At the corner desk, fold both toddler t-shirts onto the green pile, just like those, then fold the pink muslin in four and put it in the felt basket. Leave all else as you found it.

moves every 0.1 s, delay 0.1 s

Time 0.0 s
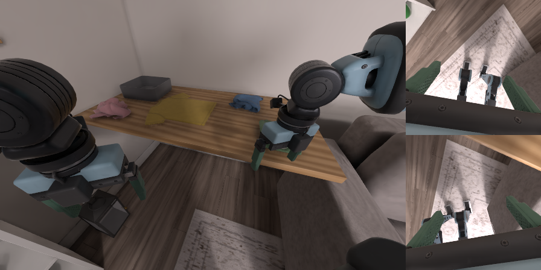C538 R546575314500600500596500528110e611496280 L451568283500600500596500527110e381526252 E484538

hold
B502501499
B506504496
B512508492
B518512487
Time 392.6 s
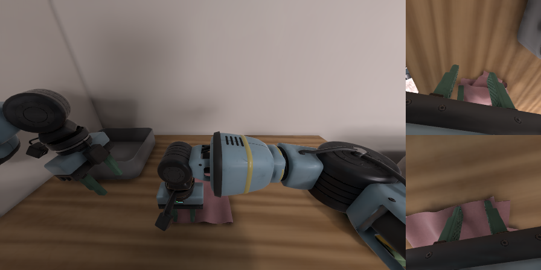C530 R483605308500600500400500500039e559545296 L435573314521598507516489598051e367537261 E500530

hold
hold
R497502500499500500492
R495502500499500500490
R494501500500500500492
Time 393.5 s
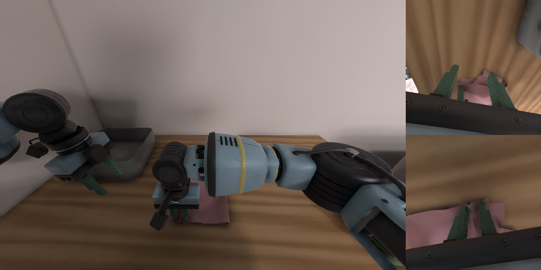C530 R480605308500600500400500500013e556546296 L435573314521598507516489598051e367537261 E500530

R497502500500500500497
R497501500
R497502500500500500505
hold
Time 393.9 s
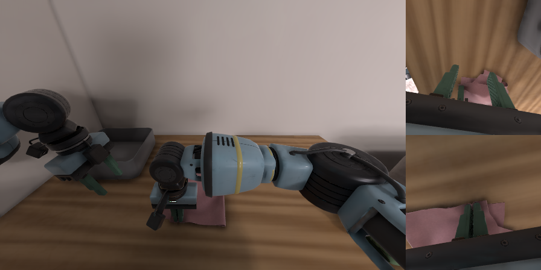C530 R479605308500600500400500500005e555546296 L435573314521598507516489598051e367537261 E500530

hold
R500501499500500500495
hold
R499502500
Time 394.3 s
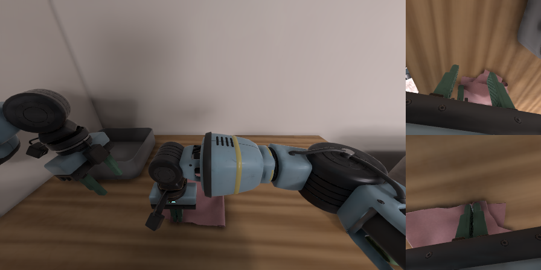C530 R478605308500600500400500500003e554546296 L435573314521598507516489598051e367537261 E500530

hold
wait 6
R501496500e501494500
R502491499
R502488499
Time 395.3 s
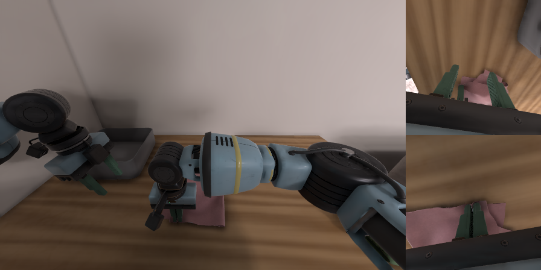C530 R478604308500600500400500500003e554545296 L435573314521598507516489598051e367537261 E500530

R502488499
R503487500
R502488501
R501493501
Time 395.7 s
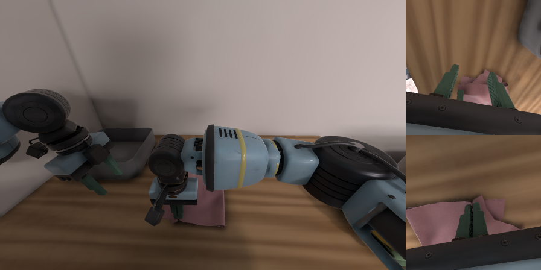C530 R479599307500600500400500500003e556542295 L435573314521598507516489598051e367537261 E500530

hold
hold
R506487500500505500500 L503500499499499501500
R511474500499510501500 L506501499499498501500
